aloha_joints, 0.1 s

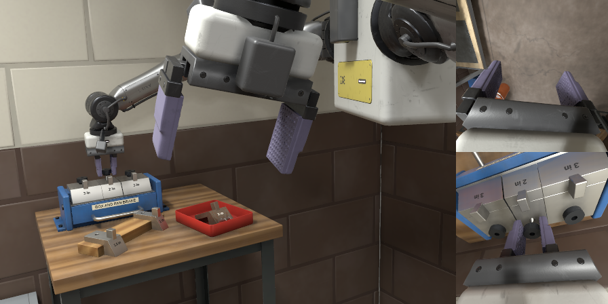R joints 89 36 -114 63 -87 67 -84, 657 -354 124, 6 -12 -99, 93 37 1, 26. L joints -34 72 54 132 91 -95 135, 328 452 310, 28 -16 -95, -93 -30 -23, 94. Torso joints 593. Base. Camera 327 812 371, 0 -98 -18, -100 1 -5
[-0.592, 1.252, 0.936, 2.304, 1.583, -1.650, 2.363, 1.00, 1.558, 0.635, -1.997, 1.106, -1.517, 1.176, -1.461, 0.28, 0.593, 0.000, 0.000, 0.000]

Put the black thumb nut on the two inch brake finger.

[-0.592, 1.252, 0.936, 2.304, 1.583, -1.650, 2.363, 1.00, 1.554, 0.634, -1.997, 1.102, -1.518, 1.173, -1.462, 0.19, 0.593, 0.000, 0.000, 0.000]
